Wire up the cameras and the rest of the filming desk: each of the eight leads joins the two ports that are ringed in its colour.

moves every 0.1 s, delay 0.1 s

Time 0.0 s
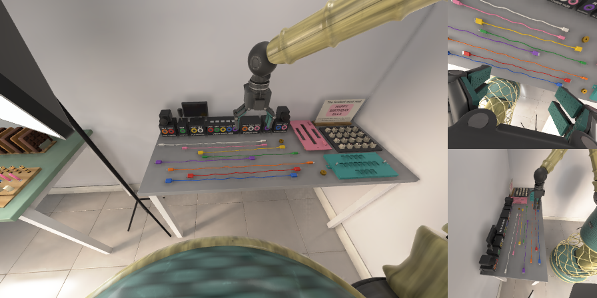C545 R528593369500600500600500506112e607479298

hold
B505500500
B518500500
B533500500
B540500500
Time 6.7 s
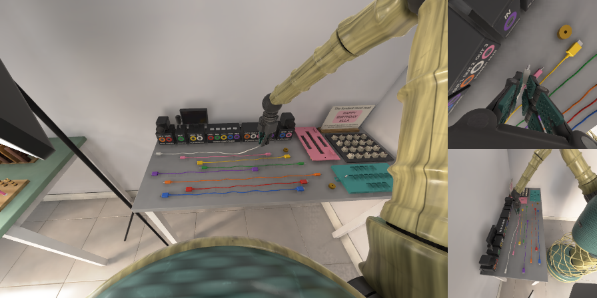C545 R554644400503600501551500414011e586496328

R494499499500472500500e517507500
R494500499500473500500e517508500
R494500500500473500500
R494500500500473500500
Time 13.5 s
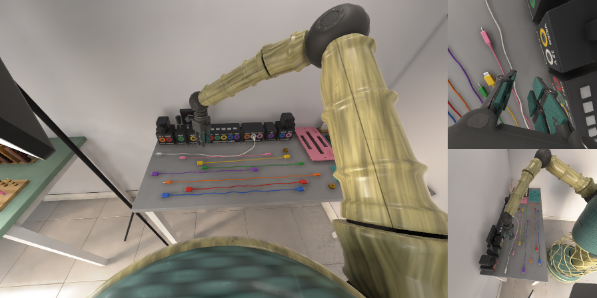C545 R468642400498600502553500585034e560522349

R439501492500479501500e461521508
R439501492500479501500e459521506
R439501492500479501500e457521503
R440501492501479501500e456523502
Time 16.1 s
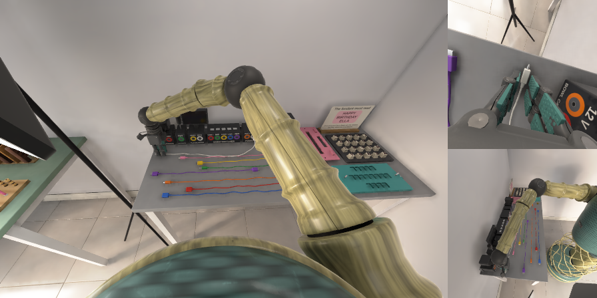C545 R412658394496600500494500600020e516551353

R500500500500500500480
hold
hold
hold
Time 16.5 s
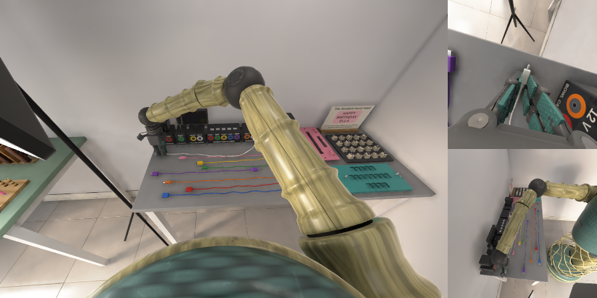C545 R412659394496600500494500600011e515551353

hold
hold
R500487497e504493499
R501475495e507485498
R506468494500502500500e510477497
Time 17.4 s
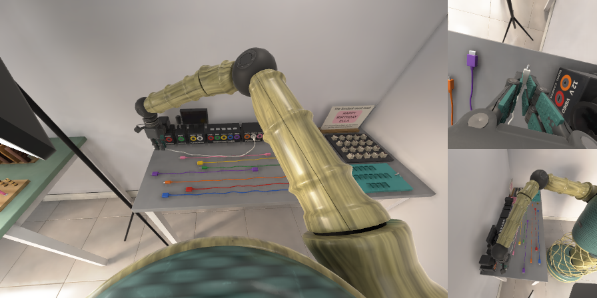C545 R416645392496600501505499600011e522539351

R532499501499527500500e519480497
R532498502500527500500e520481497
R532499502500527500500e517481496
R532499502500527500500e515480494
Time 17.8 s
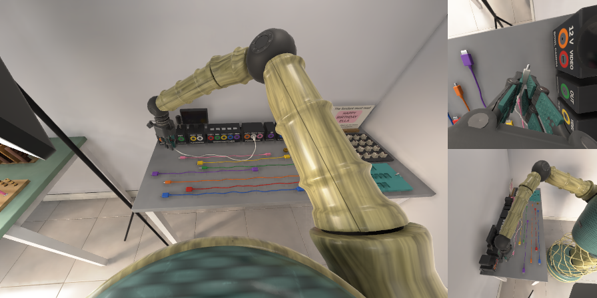C545 R430644392496600502544500590011e530530350

R532499501499527499500e514481493
R532499501499527499500e513481493
R531499502500527500500e512481492
R531499502500527500500e511482492
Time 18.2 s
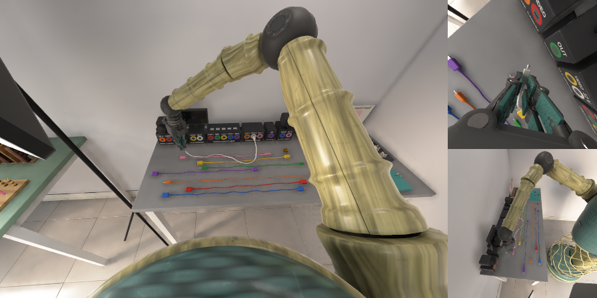C545 R444644393497600503577500564011e537521347

R532499502500526500500
R530500504500526500500
R526503506500525499500
R520505510500520499500
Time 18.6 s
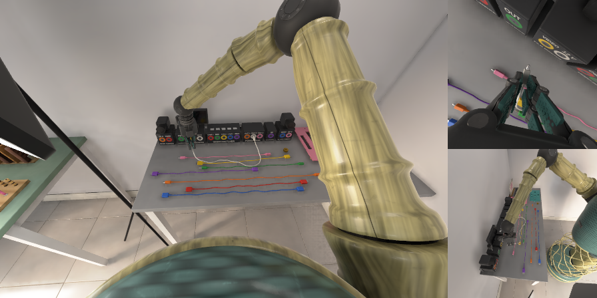C545 R458644395498600504596501528011e541513343

R515509513500513500500
R510510515500507500500e503510507
R505509514
R501506509
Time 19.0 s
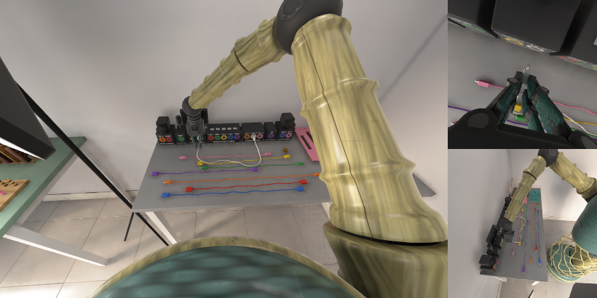C545 R465647400499600504600501506011e542514344

R500503504
hold
hold
hold
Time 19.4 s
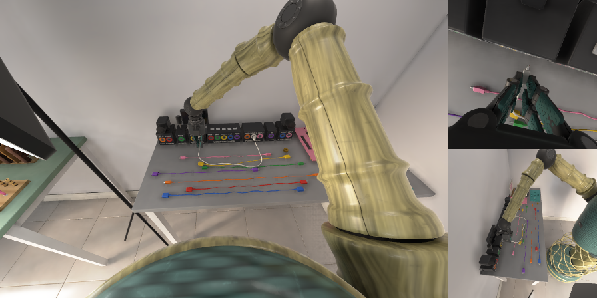C545 R465649403499600504600500506011e541516345

hold
hold
R499499503
R498500506
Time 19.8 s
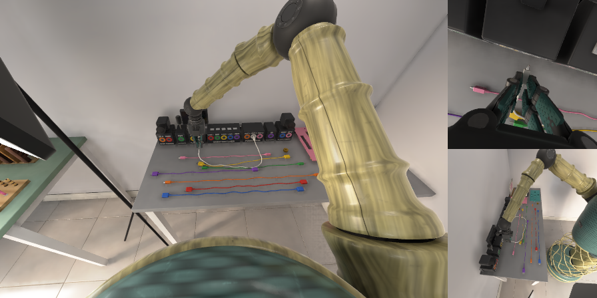C545 R465649403499600504600500506011e541516345

R498500507
R499500508
R499499507
R499500506
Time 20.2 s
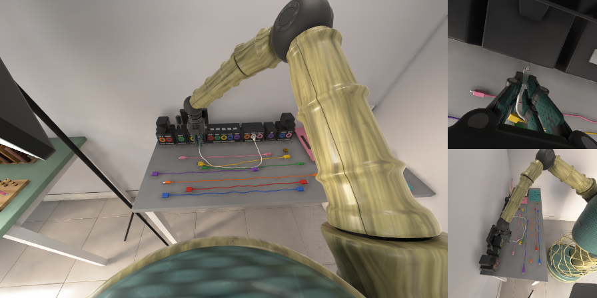C545 R464649406499600504600500506011e541518346

R500500505
R500500505
R500500506
R499500507
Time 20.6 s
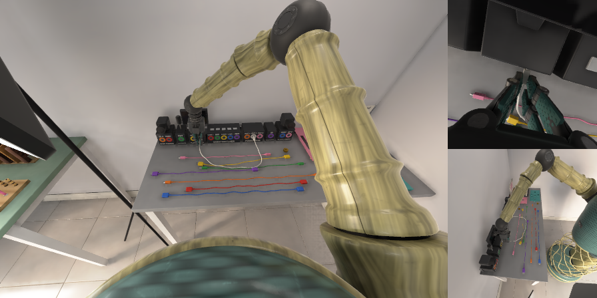C545 R464649408499600503600500506011e541519347

R499501509
R499501509
R500501507
hold
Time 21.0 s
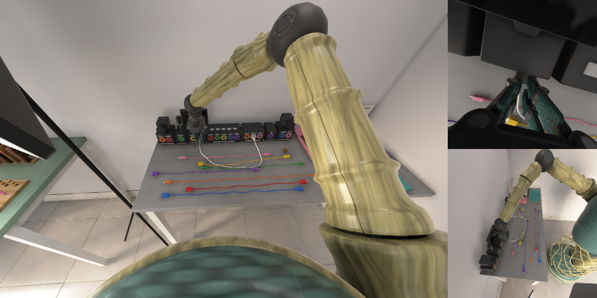C545 R464649409500600503600500506011e540521348

R500501503
R500500500
hold
R500500500
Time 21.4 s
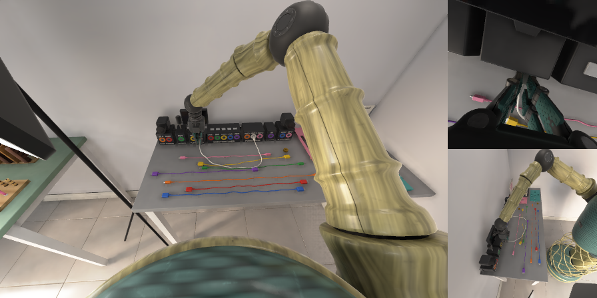C545 R464649409499600504600500506011e541520347

hold
hold
R500500499500500500510
R500498498500500500508
R502489493e506492496
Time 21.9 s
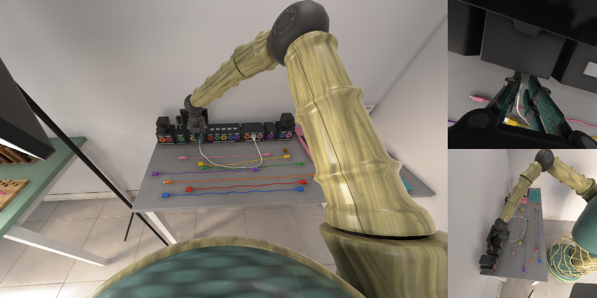C545 R464649409499600504600500506021e541520347

R506481488500502500515e510483491
R519481487501510500500e512476487
R533488489501518500500e514473485
R543495492501524500500e515474485
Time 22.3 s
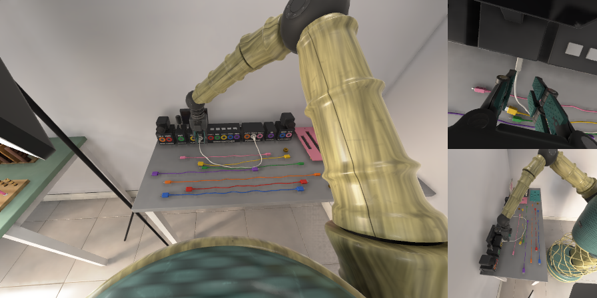C545 R470642404500600505600500496034e544512343

R549499493501527499500e513476485
R551500493501528499500e512478485
R551499494501528499500
R551500494501527499500
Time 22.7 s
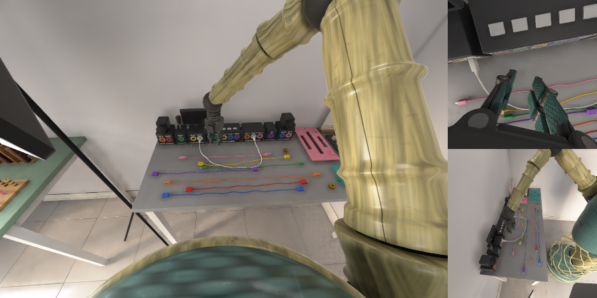C545 R492642401502600507590501456034e550502337

R551500494501527499500
R551500493500528498500e507486488
R551500493500528498500e507488490
R551500494501527498500e506489490
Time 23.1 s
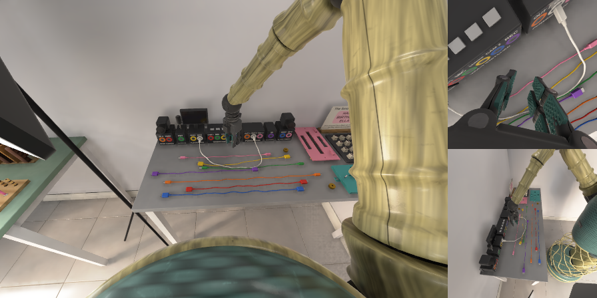C545 R514642399506600506564500423034e554494331

R551500494501527498500
R551501493500528498500
R551502493500527498500
R545505494500523498500e507498498
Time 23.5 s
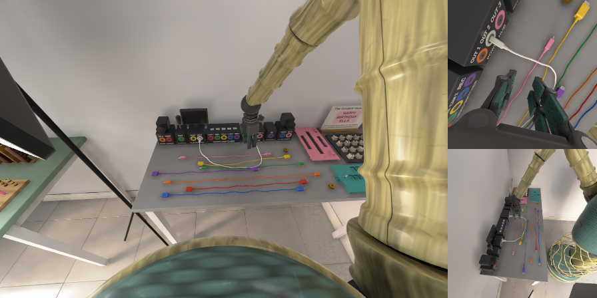C545 R537643396510599503527500404034e557490327

R538507495500517499500
R528510497500509499500
R517510498500503499500
R509506498
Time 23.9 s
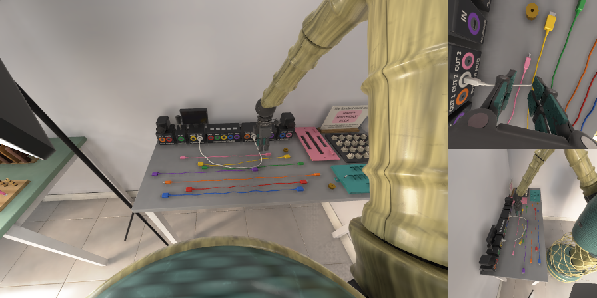C545 R552646394512599501505500400034e561490327

R504503499
hold
hold
hold
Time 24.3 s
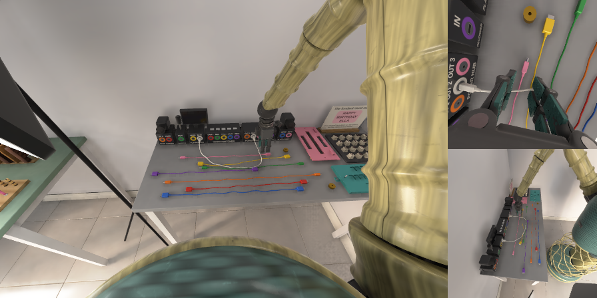C545 R554648394512599501505500400034e561491327

hold
hold
R506506500500499500486
R511514500
R511519501
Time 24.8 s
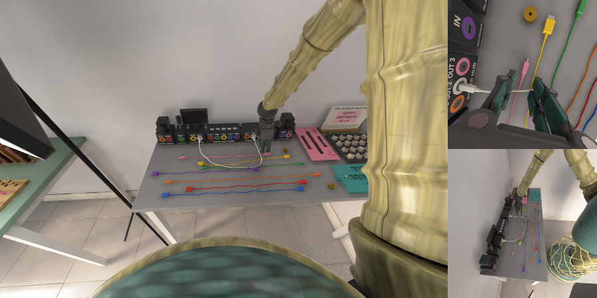C545 R555648394512599501506500400029e562492328

R508520501
R504517500
R501514500
R497508500
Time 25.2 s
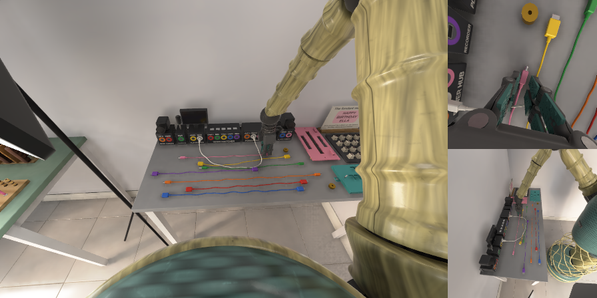C545 R559657394512599501506500400020e562497333

R493503499e499502502
R492499499e499500500
R493499500e497500500
R495499500e497500500
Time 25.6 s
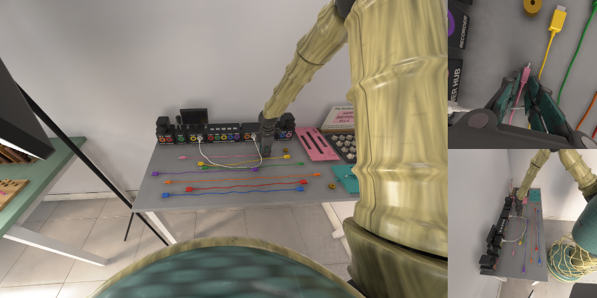C545 R557659394512599501506500400020e561498334

Re499500500
hold
R500500500500500500480
hold
